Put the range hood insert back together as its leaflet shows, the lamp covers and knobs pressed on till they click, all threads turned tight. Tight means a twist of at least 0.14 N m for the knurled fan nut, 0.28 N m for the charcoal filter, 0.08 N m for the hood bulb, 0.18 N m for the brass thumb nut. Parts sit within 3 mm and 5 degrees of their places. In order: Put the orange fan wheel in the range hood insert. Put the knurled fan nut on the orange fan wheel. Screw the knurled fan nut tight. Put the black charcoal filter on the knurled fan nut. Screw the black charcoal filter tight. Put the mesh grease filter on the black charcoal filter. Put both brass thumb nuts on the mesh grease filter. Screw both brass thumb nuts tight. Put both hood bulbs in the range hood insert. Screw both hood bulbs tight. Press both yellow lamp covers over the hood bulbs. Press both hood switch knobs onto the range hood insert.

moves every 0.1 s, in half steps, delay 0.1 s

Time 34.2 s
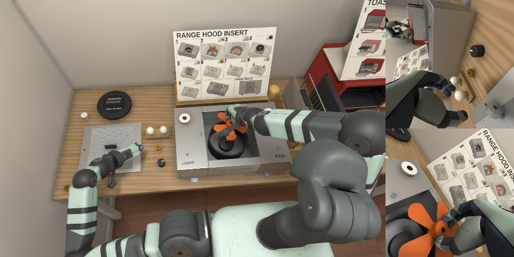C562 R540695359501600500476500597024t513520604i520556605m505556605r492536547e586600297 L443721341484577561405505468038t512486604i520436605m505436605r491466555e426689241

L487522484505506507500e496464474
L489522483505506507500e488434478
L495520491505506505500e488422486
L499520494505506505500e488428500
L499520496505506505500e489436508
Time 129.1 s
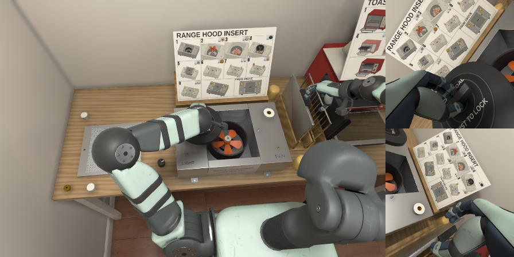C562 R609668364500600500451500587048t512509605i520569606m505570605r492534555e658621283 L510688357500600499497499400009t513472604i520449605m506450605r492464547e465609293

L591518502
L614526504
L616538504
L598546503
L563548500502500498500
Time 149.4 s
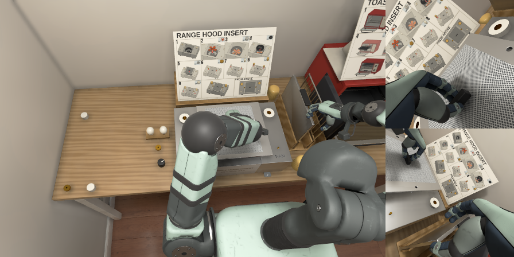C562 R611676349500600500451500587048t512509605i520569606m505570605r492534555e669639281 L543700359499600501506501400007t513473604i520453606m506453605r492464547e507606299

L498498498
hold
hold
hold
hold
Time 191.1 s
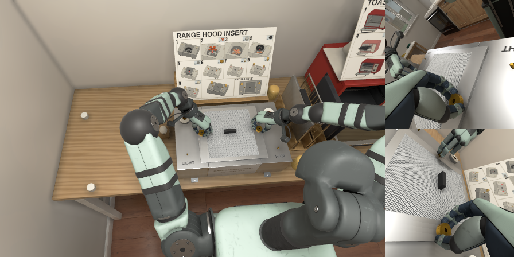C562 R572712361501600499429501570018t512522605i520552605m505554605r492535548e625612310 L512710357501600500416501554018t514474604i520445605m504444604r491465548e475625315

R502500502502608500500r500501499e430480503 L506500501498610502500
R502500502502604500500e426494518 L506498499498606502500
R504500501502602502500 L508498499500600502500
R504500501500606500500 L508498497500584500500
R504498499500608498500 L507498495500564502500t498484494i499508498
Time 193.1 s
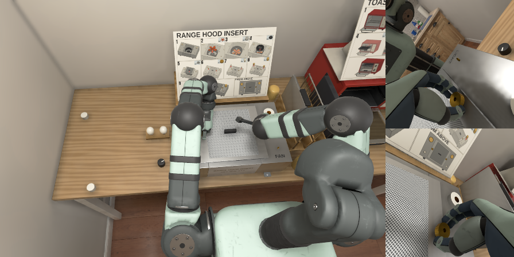C562 R573712362499600500551501586029t512517604i520559605m505559605r492536547e590610312 L514710357500600499492501600029t513480604i520438605m505437605r491464548e496631323

R498500498500398498500t500498500r500500505 L497498496500398500500t500505500i500498500r500502506
R497498496502394500500i500502500m501502500r500499505 L497498496500394500500m501501500r500501504
R499498496502398500500t500501500e630514500 L499498496500398500500i500501500r500500504
R501500496500398500500t500501500r500499503e604518494 L501500496500400500500
R500500498500394500500e587524497 L501498496500394500500m500500501
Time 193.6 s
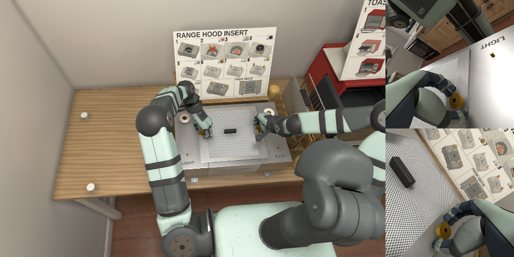C562 R572713361501600499463501593036t512515604i520563605m506563605r492534555e618610310 L513710357501600499416501554035t513485604i520437605m505437605r491466555e475625316

R498498498500388500500 L499498496500390500500e432470444
R497498496500384500500 L499498496502386500500
R500498498500384502500 L500498498502386502500
R502498498500382502500 L500498498500384502500
R504498497500382500500 L502498498500382500500
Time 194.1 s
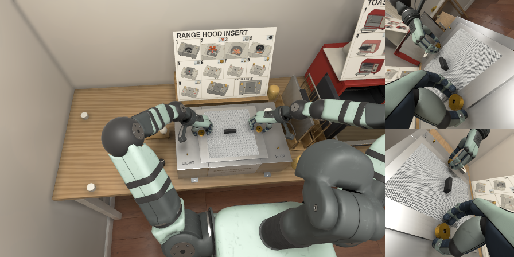C562 R572712361500600500401500515035t512515604i520563605m506563605r492534555e629619315 L513710356500600500411500455035t513485604i520437605m505437606r491466555e463616301

R504498497500382500500 L502498498500382500500
R503498495500388500500 L502498498500388500500e554468498
R503500495500394500500 L502498498502394502500e549488517
R503500495502398500500 L502498500502398502500e560500533
R501498496502402498500 L502496500500400500500
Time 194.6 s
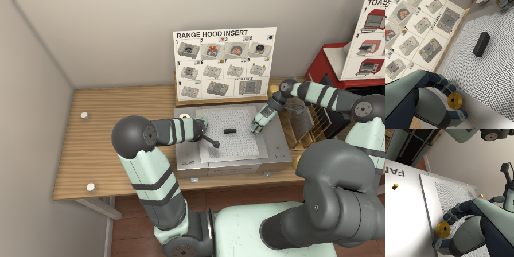C562 R573712361500600501435500424035t512515604i520563605m506563605r492534555e613626326 L513710356500600500490500401035t513485604i520437605m505437606r491466555e475610301

R501498496500406498500t500501500i500499500m500499500 L504496499500402500500i500501500m500502500e624492527
R503498495500418500500t500505500i500496500m500496500 L506498499500414502500t500496501i500504500m500505500
R503500495500432500500i500495500m500495500 L506500497500430502500i500505500m500506500
R500498498500462500500t500505500i500495500m500495500 L502498498500460500500t500496500i500505500m500506500
R497500496500490498500t500504500i500495500m500495500 L500500498500490500500t500495500i500505500m500501499
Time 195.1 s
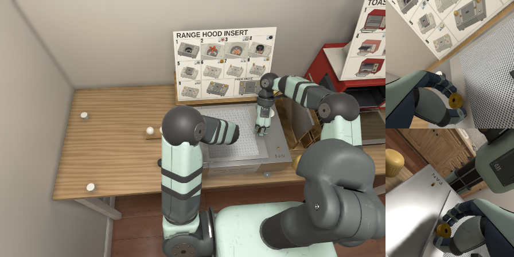C562 R573712361500600500496500400026t513520604i520558605m506559605r492534555e596628328 L514710356499600500554501416028t513481605i520441605m505441606r491466555e498610305

Rt500504500i500495500m500495500 Lt500495500i500505500
R499498496502504500500t500499500i500495500m500495500 Li500505500
Ri500495500m500499500 Lt500495500i499500500
R502498498500502500500t500502500i499499500m500499500 L501498496500502500500t500495500
R500500498500520500500t501510498i499498499m500496498r500500499 L499500496500520500500t500497499
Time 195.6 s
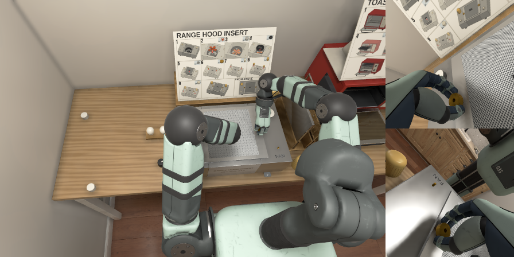C562 R573712361500600500494500400022t513520605i520553606m506555606r492534555e596628328 L514710356499600500552501415022t513475605i520442606m505440605r491466555e498610305

R500500498500542500500t501515496i499496498m499494497r500500497 L499500496500542500500t500495498i500507498m500503499
R498498498500570500500i499495498 L500500498500570498500t500490496i499511497m500506498r500500498
R497498496500590500500t501512497i499494499m499493498 L498500498500590498500t501484495i499513497m500509498e396500480
R495498497500600500500r500500498 L497498496502600498500m500508498r500500498e406498468
R496498499500602502500r500500498 L497498496502604500500i499509498r500500498e431500470
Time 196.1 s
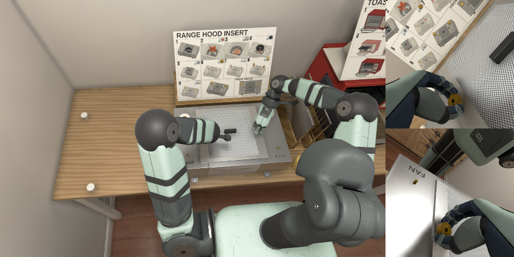C562 R573712361501600500435501424018t512523604i520553605m505554605r492534552e612625326 L514710356500600500491500400018t513474604i521446605m505442605r491466554e479608300

R496498501500606502500r500500498 L496498499502608500500t501484495r500500498e429516485
R496500501500608502500 L496498501500612498500r500500498
R496500503500612500500i499495498r500500498 L496500503500616498500t501486495i498506498r500500498
R496500503500614500500t501514496i499494497m500493497 L498500502502616498500t501484495i498506498r500500498
R499500504500614500500t501516496i499494498m500493497r500500498e527476463 L499500504502616500500r500500498
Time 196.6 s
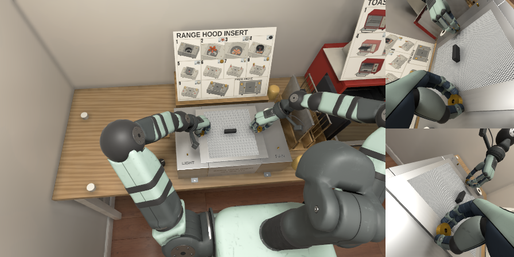C562 R572712361501600499401501515018t512522604i520552605m505553605r492534549e629618315 L513710356501600500411501454017t514475604i520447605m505443605r491466551e464615301

R499502504500614502500t502518495i499494498m500492497r500501498 L501500504500616500500r500499498
R501502504500612500500m500493497 L503500504500614500500i499507498r500499498
R503500504500610500500 L503500504500614500500
R503500504502608500500r500501499e426476504 L503500504500610500500
R505500503502604500500 L505500503500604500500t498484494r500499499
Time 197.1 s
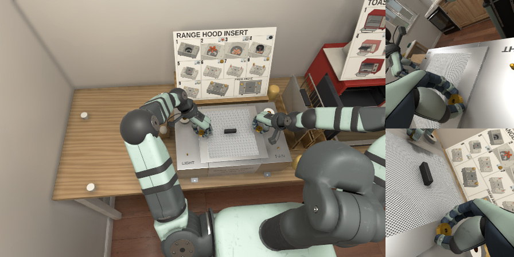C562 R572712361501600499460501592017t513522604i520551605m505553605r492535547e620610310 L512710357501600500415501552017t515474604i521446605m505442605r491465548e474625315

R504500501500600502500e384486508 L508500501500600502500
R504500501500604500500 L508500501500604502500
R506498501500608500500 L508498501500608502500
R506498499502594500500 L510498498498594502500
R508498499502572500500 L510498496498572502500
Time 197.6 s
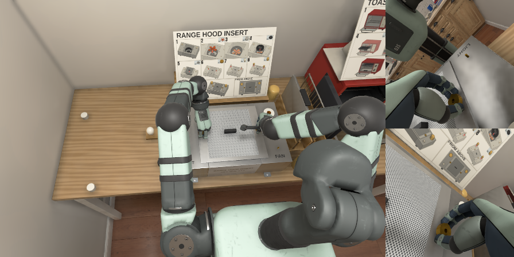C562 R572713362500600500547500588017t513522604i520551605m505553605r492536547e590609311 L512710358501600500488501599017t514474604i521446605m505442605r491464547e495631323

R506498497500542500500 L510498496500540502500
hold
L509498495500502502500
hold
hold
R504498497 L507498495
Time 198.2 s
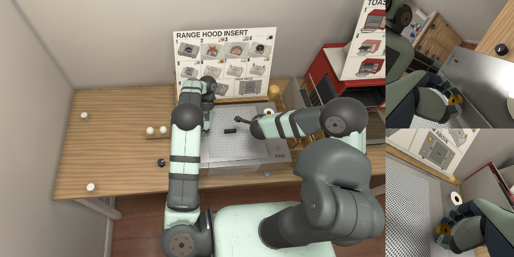C562 R572712362500600500562500578017t513523604i520552605m505554605r492536547e586611311 L512710358501600499506501600017t514474604i521446605m505442605r491464547e500631323

R502498498t501514496i499495499m500494498 L503498495t498488496i498506498m500506498
R502498498500504502500t500505499i500498499m500498499 L503498495500504502500t499495499i499502499m500502499
R502498498500508502500t500499500i500500499m500500499 L505498495500506502500t501500500i500499500m500499500
Ri500501500m500501500 L506498497500506502500t501500500
Rt501500500 Lt500500499i500499500m500499500
Rt501500500i500501500m500501500 L503498495i500499500m500499500
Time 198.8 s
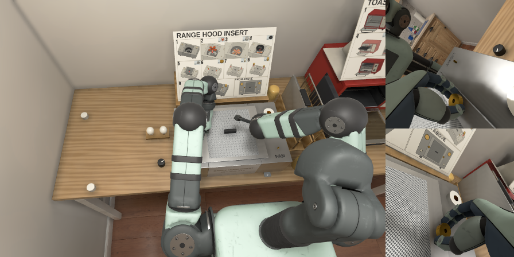C562 R572712362500600500565500576021t512520605i521553605m505555605r492536547e585611311 L513710358500600499510501600021t514476604i521444605m505441605r491464547e501631323

R502500498500498500500t501498500i500503500m500502500 L503498495500496500500t500502500i500498500m500497500
R502500498500478500500t500494500i500508500m500506500r500499502 L504498497500478500500t499507500i500492500m500494500r500501502
R504500497500454500500i500509501m500507500r500499504 L506500497500454500500t499509500i499492500r500502505
R502500498500422500500t500497500r500498506 L501500496500422500500t499507500i499495500m500497500r500502506
R500500498500398498500r500499505 L499500496502398500500t499503500i499499500m500501500r500501505
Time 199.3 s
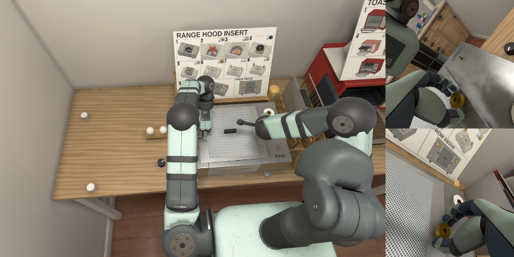C562 R573713362500600499538501593034t512515605i521562606m505562605r492534550e593609310 L513710357500600499478501598036t513484604i520436606m505435605r491466552e493631323

R499500496502394500500i499501500r500500504 L499500496500394500500
R499498496502400500500r500500503 L501498496500400500500r500500502
R500500498500400500500e611518499 L501498496500400500500
R500500498500396500500 L499498496500396500500e430470452
R498498498500392500500 L497498496500394500500
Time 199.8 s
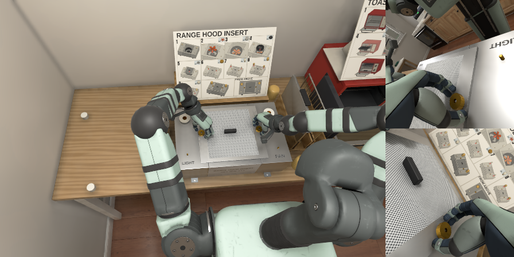C562 R572713362500600499448501585035t513515605i520563606m505563605r492534555e622611310 L513710357500600499408501539036t513485604i520437606m505437605r491466555e473623313

R499498496500388500500 L497498496500390500500
R502498498500384500500 L500498498502386500500
R502498498500382500500 L502498498502384500500
R501498496500384500500 L502498498500384502500
R501498496502384500500 L502498498500384502500e531462477
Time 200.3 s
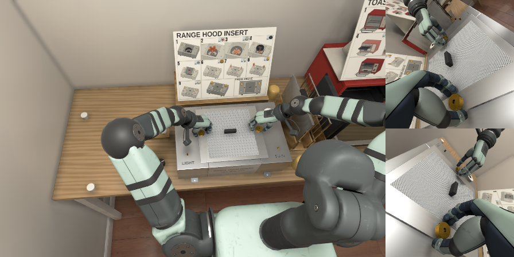C562 R572712361501600500400501498035t513515605i520563606m505563605r492534555e628620317 L513710356500600500419500441036t513485604i520437606m505437605r491466555e465614300

R503498495500386500500 L502498498500384500500e551468492
R503498495500390500500 L502498498502390500500e552484510
R503500495500396500500 L502498498500396502500e553502530
R501500496500398500500 L502496500500398502500e574508543
R501498496500398500500t500502500i500498500m500499500 L504498499500396500500i500502500m500501500
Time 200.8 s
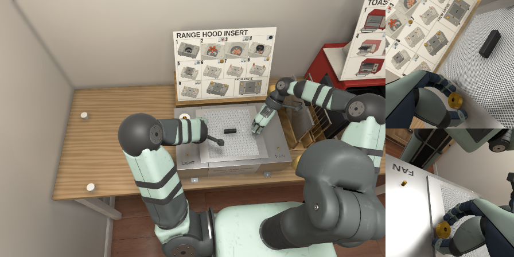C562 R573712361500600501447500415035t513515605i520563606m505563605r492534555e610626327 L513710356500600500505500400036t513485604i520437606m505437605r491466555e479610303

R504498497500412498500t500505500i500495500m500496500 L506498499502408500500t500496500i500505500m500504500
R503500495500430498500t500506500i500494500m500495500 L506498497502428502500i500506500m500505500
R501498496500462500500t500505500i500494500m500495500 L504498497500460502500t500496500i500506500
R499498496500490500500t500505500i500494500m500495500 L500500498500488500500t500496500i500506500m500499500
R498498498502504500500t500505500i500494500m500495500 L500500498500502500500i500501500
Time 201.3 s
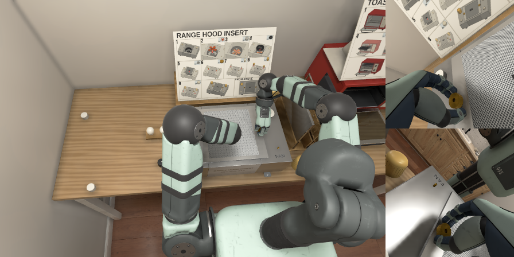C562 R573712361500600500496500400022t513521605i520555606m505557605r492534555e596628328 L514710357499600501554501416027t513481604i520443606m505440605r491466555e497610306

Rt499500500i500494500m500495500 L499500496t500497500m500499500
Rt500502499i500498499m500499499 Lt500496500
R500500498500502500500t500509497i499496498m500497498r500500499 L499500496500502500500
R500500498500518500500t501516495i499494497m499494497r500500497 L500500498500520500500t500496500
R498498498500542500500t501518494i499492497m499492497 L500500498500542500500t500497500e447500498
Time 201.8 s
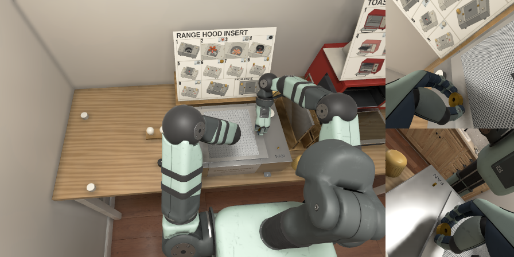C562 R573712361500600500489500401018t513523604i520552605m505555605r492534554e598628328 L514710356499600501548501412023t513476604i520442606m505439605r491466555e496610306

R497498496500570500500t502517495 L497498496500568498500t500497500
R495498497500590500500r500500498 L495500497500590498500t500497500e395500476
R496498499500600500500r500500498 L495500497500602498500t499497500e407496464
R496498499500602500500i498492497r500500498 L496498499500604500500t500497499i499504499m500503499e428498467
R496498501500606502500 L496498501502606500500t500491497i499508498m500506498r500500498e426516481
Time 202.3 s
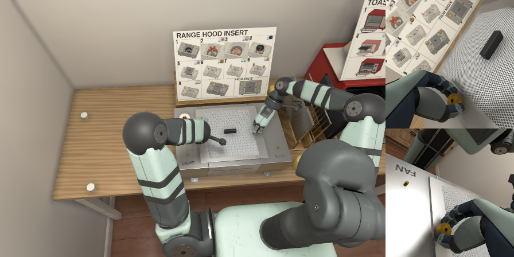C562 R573712360501600500421501438017t514524604i520552605m505555605r492534551e617624324 L514710356499600500472499404020t514473605i520443606m505439605r491466555e474609299

R494500501500610502500r500500498 L494498503502610498500t500485494i499510497m500509497
R494500503500612500500 L495500505502614498500i499507498m500507498r500500498
R497500505500612500500 L493500505502616498500t498485495r500500498
R497500505500612502500t500516495i499492498r500501499 L495498507500616498500t496485495r500500498
R499500504500614502500 L497498509500616498500r500500498
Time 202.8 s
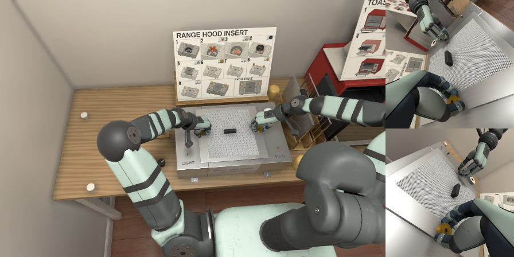C562 R572712361500600499406501534017t514523604i519552605m505554605r492534549e631618313 L513710355500600500404500473014t517471604i519448604m505443604r491466552e463618303

R501500504500614500500 L499500508500616500500t495486495r500500498
R501502504500612500500t500517495r500501499e436464492 L501500508500614500500r500500498
R503502506500608500500e430478505 L503498508500608500500
R505500505502602500500e408482510 L507498507500604500500t494486494i500504499r500499498
R505500503502598500500 L509498507500600500500
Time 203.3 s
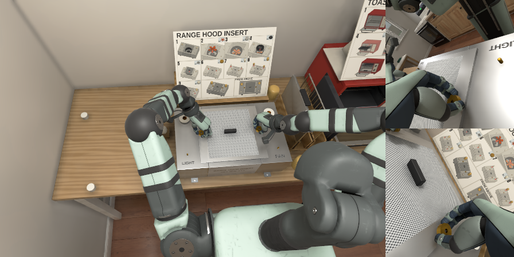C562 R572713361500600499477501597017t513523604i519551605m505554605r492535547e616610311 L512710356501600500425501566014t517471604i520448605m505442604r491466549e477627317

R507500503500604500500 L511498504500606500500
R508500501500610502500 L512498502500610500500t493487495r500499498
R508498501500594502500 L514496500500594502500
R508498499500572500500 L514496498500570502500
R508498497500542500500 L514496496500542502500
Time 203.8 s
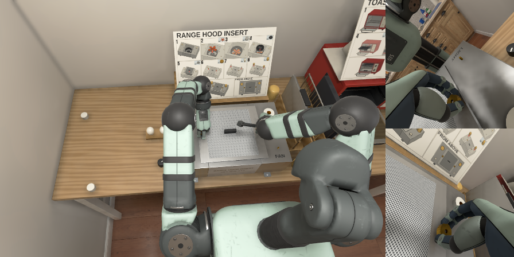C562 R572713362499600500556501583017t512523604i519551605m505554605r492535547e588610312 L512711358500600499498501600014t517471604i520447605m505442605r491464547e498631323

Lt492487495
L513496494500504500500
hold
hold
R504500497 L509496495
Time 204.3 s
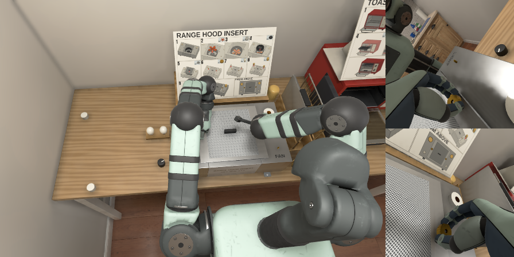C562 R572713362499600500562500579017t512523604i519551605m505554605r492535547e587611312 L512711358501600499506501600014t516472604i520448605m505442605r491464547e500631323

R502500500t501515496i499495498m500495498r500501499 L505496495t495489496i499503499m500505499
R502498500498504500500t500506499i500498500m500498500r500501500 L505496495500504502500t497496499i500501500m500502500
R502498500500508500500t501500500i500501500m500501500r500499500 L505498495500508502500t501500500i500499500m500499500
Rt500499500r500499501 Lt501500500
R502500498i500501500 L506498497t500500499i500499500
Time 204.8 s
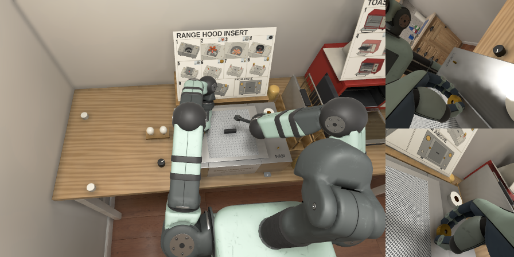C562 R572712362500600500565500576020t512521605i519552605m505555605r492535547e585611312 L512710357500600499509501600017t517474604i520447605m505441605r491464547e501631322

Rt501500500i500502500m500501500 Lt499500500i500498500m500498500
R502500498498498500500t501498500i500503500m500503500 L504498497500498500500t498502500i500497500m500497500
R504500497500480500500t501495499i500508500m500507500r500500502 L506498497500480500500t497509500i500492500m500493500r500501502
R505500495500454500500t501494499i500509500m500507500r500499504 L510500496500454500500t495511500i500492500r500501504
R503500495500422500500t500497500r500499505 L505500495500422502500m500497500r500501504
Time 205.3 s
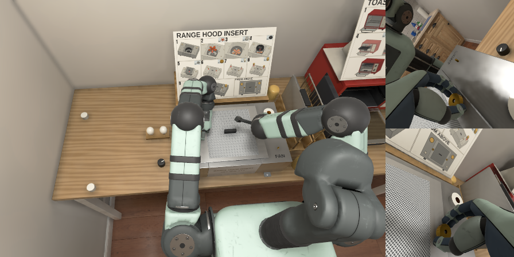C562 R572713362500600500552500585031t513516604i520559605m505561605r492535550e589610311 L513710358501600499494501600031t515481604i520440605m505435605r491465548e497631323

R501500496500400500500i500504500r500499505e610490503 L501500494500398502500t498504500r500501505
R499498496502394500500e624500503 L499498496500392500500m500502500r500501505
R499500496502398500500m501500500r500500502 L500498498502398500500
R500500498500398500500e609518497 L499498496502400500500m500502500
R500500498500394500500r500500501e587522497 L501498496500396500500
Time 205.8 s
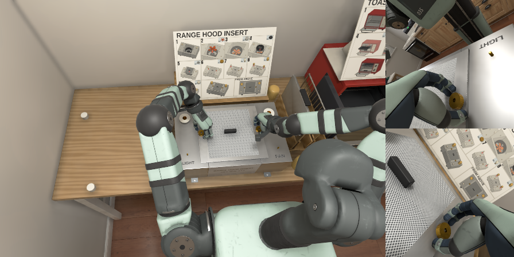C562 R572713361500600499465501594035t513515605i520563605m505563605r492534555e618610310 L513711357500600500417500555036t513485604i520437605m505436605r491466555e475625316

R498496498500388500500 L499498496500390500500r500500501
R497498496500384500500 L497498496500386500500e438474443
R500498498500382500500 L499498496500384500500
R502498498500382500500 L502498498502384500500
R504498497502384500500 L502498498502384500500
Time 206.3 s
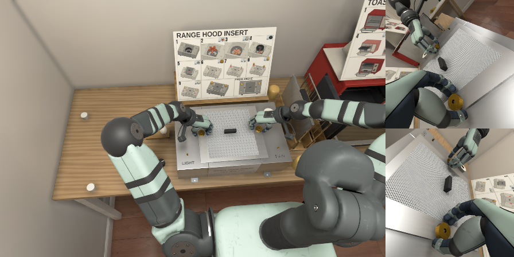C562 R572712361501600500401501517035t513515605i520563605m506563605r492534555e628618315 L513711356500600500410500457036t513485604i520437605m505437605r491466556e462617301

R503498495500388500500 L500496498500386500500
R503498495500390500500 L502498498500390502500e554466498
R503500495500394500500 L504498497500394502500e553484516
R503500495500398500500 L504498497500398500500e558500533
R501498496500402500500 L502498500502400500500e593496536
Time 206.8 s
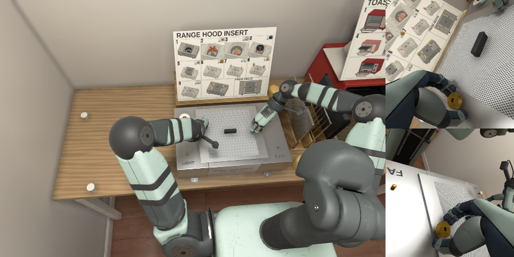C562 R573712361500600501432500426035t513515605i520563605m506563605r492534555e613625326 L513710356500600500486500401036t513485604i520437605m505437605r491466556e473611301

R501498496500404500500t500501500 L502498500502402502500
R503500495500414498500t500504500i500497500m500497500 L504498499500412502500t500496500i500503500m500503500
R503500495500430498500t500506500i500496500m500496500 L506498499500426500500t500495500i500504500m500504500
R500498498502456500500i500495500m500496500 L502500498500454500500m500504500
R498498498500486500500t500505500i500496500m500496500 L500500498500484500500t500496500i500504500m500504500
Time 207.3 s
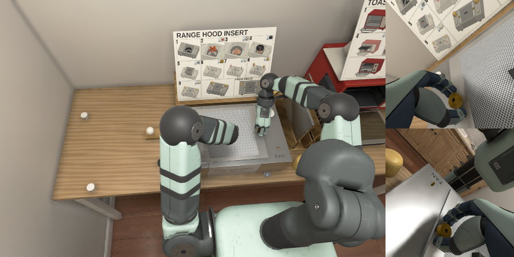C562 R573712361500600500495500400026t513520605i520559605m506559605r492534555e596629329 L514710356500600501553501415029t513481604i520440605m505439605r491466556e498610306

R497498496500502500500t500505500i500496500m500496500 L498500498500502500500t500496500m500499500
R499500496t500505500i500495500m500496500 Li500503500
Rt500499500m500495500 L501498496t499496500i499503500
Rm499500500 Lt499496500i499499500
R499500496500516500500t501509498i500498499m499497499 L499498496500514500500
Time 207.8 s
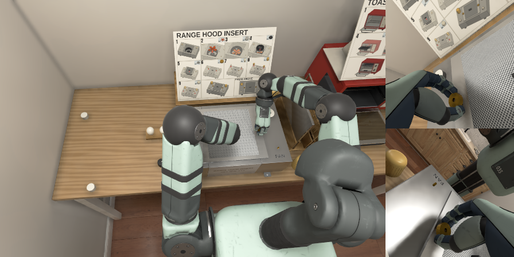C562 R573712361500600500494500400022t513521605i520554605m506556606r492534555e596629329 L514710356500600501552501415023t512476604i520442605m506439605r491466556e498610305

R500500498500538500500t501517496i500496499m500495498r500500498 L500500498500536500500t500496500i500499500
R500498498500564500500t502519495i499495499m500494498 L498500498500564500500t500496500
R497498496500586500500t502516495i499494498r500500497 L497500496500588500500t500498499m500501500e396500484
R495498497500598500500t503517495i499493498m500492497 L495500497500600498500t501494498i500503499m500503499r500500498e398498471
R495498497500602500500i499492498m500491497r500500498 L494498499502602498500t500489496i499506499m500506499e422500468
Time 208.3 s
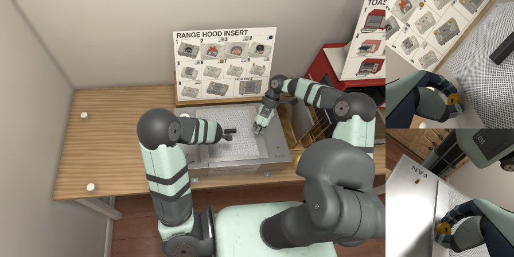C562 R573712361500600500438501422018t512524605i520554605m505556605r492534552e611626326 L514711356499600499494499400021t514473604i520442605m505439605r491466555e479609301

R496498499500606500500t503518494i498492497r500500498 L494496501502606498500t501485495i499507498m500507498r500500497e428512479
R496500501498608502500t502518494r500500498 L496496503502610498500t499486495
R496500501500610502500r500500498e564480458 L497498505502614498500t499486495i499506499m500506498r500500498
R496500501500612500500 L497498505502616498500r500500498
R496500503500614500500i499493498m500493497r500500498 L499498504502616498500t498485495r500500498
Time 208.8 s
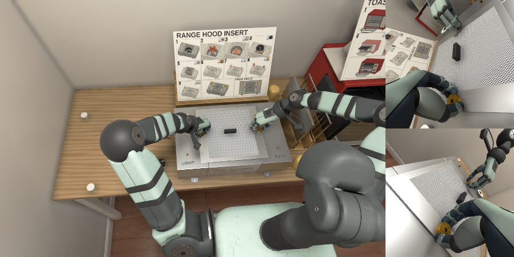C562 R572712361501600500401501510018t513523605i519553605m505555605r492534550e629619315 L513711356500600500413499450016t516472604i519445605m505442604r491466552e464616301

R498500502500614500500 L499498506502616498500i500504499r500500498
R498500502500612500500 L501498506500616498500t497485495r500499498
R499502504500610500500r499501499e442464491 L503498506500614498500r500499498
R501502504502608500500e432476505 L505498505500612500500
R503500504502604500500e412482510 L507498503502606500500t495485495r500499498
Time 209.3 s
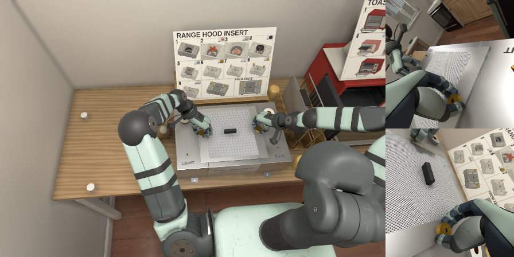C562 R572713361500600499457501590018t512523605i520553605m506555605r491535548e620611310 L512711357500600500413500548016t516472604i520445605m505442604r491465549e474625315

R503500504502598502500 L509498503500600500500
R504498501502602500500r500501499 L508498501500604500500
R504498501500610500500 L510498500500610500500
R504498501500600500500 L510496498500598500500
R506498501502578500500 L512496496498578502500
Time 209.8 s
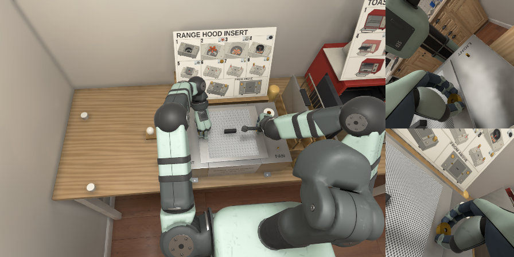C562 R572713362499600499545501589018t512523605i520553605m506555605r491536547e591609310 L512711358501600500484500599016t516472604i520445605m506442604r491464547e494631323

R506498499502546500500 L512496496498548502500
R506498499500520500500
L509496495500506500500
Lt494485494r500499500
hold
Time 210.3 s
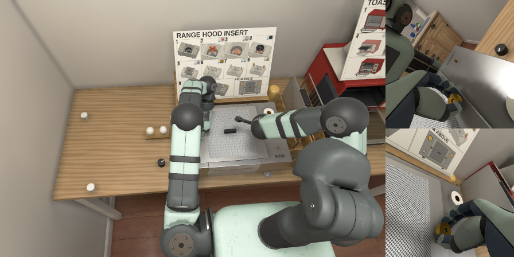C562 R572713362499600500562501578018t512523605i520553605m506555605r491536547e586611311 L512711358500600499506501600016t516472604i520445605m506442604r491464547e500631323

R504498499t504520494 L507496495
R502498500t503518495i499494499m499494498 L505496495t495487495m500504499
R502498500500502498500t501508498i500497499m500497499 L503496495500502500500t498494498i500502499m500502499
R502498500500506498500t499500500i500500499m501500500 L505496495500506500500t501500500i500499500m500501500
R502500500500506500500t500499500i500501500m501501500 L505498495500506502500t501500500m500499500
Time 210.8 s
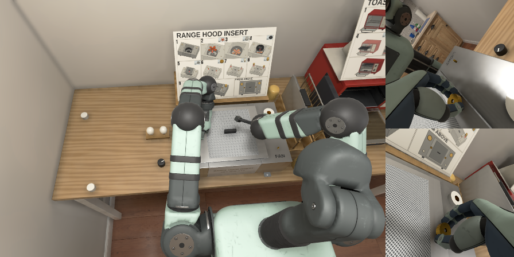C562 R572713362500600500564500577020t512522605i520553605m506555605r491536547e585611311 L512711358501600499508501600018t516473604i520445605m506441605r491464547e500631323

Rm500501500 L503498495500504502500t500501500i500499500
R502500498t500500499i500501500 L503498495i500499500m500499500
Rt500499500i500502500m500502500 L504498497500500500500t499501500i500498500m500498500
R502500498500484498500t500495500i500506500m500506500r500499501 L504498497500484500500t498506500i500494501m500494500r500501501
R502500498500460498500t500494500i500507501m500507500r500499504 L505500495500460500500t497511499i500494500m500494500r500501504
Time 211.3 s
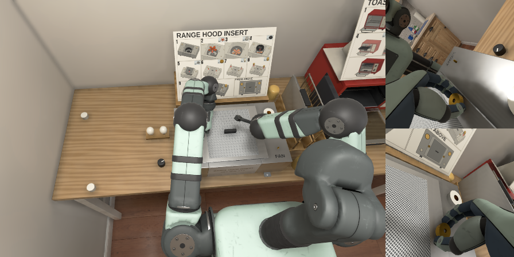C562 R573713362500600500562500579026t512519605i520557605m506558605r491536547e585611311 L513710358500600499505501600024t516476605i520441605m506438605r491464547e500631323

R502498498500428500500t501496499i500506500r500500505e565486502 L503500495500428500500t497509499i500495500m500496500r500501504
R500498498500402500500t501499500r500500505 L499500496500402500500t498505500i500498500m500499500r500501505
R500500498500394500500i500502500r500499504 L499498496500392500500m500501500r500501504
R499500496502396500500r500499503e626508503 L499498496500396500500m500502500r500501504
R499500496502400500500r500499503e613516497 L499498496500402500500
